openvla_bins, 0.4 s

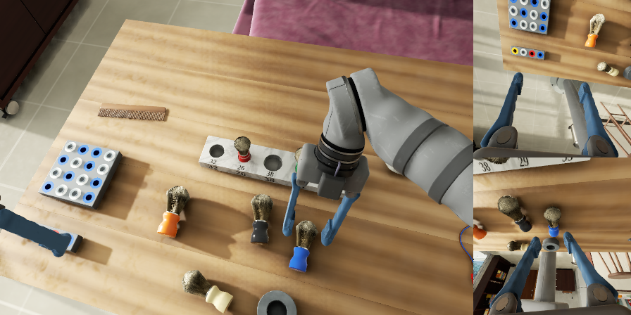R 125 126 631, -14 79 60, 97 23 -7, 52. L -322 112 540, 10 47 88, 95 21 -22, 124. Camera 718, -10 -47 -88

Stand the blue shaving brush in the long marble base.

127 137 136 123 142 130 107 128 128 128 128 128 128 255
